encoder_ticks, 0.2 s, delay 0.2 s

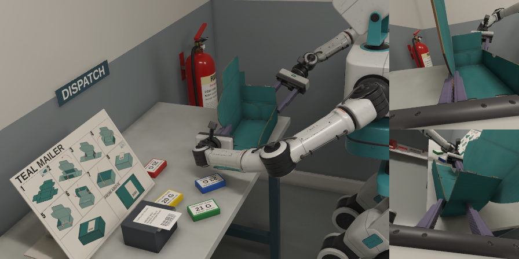R joints 86 70 -106 121 -52 17 -68, 449 -95 866, 35 83 -44, 94 -28 21, 62. L joints 62 46 -79 66 -15 64 -104, 554 114 857, 9 -99 -13, -100 -9 0, 3. Torso joints 255. Base. Camera -100 1562 1698, 43 -78 -47, -90 -44 -9
3027,2848,846,3430,1451,2242,1279,62,2757,2569,1154,2798,1880,2775,866,3,255,0,0,2048

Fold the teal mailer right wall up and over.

3044,2856,823,3460,1377,2194,1271,62,2769,2576,1141,2813,1859,2756,879,0,255,0,0,2048
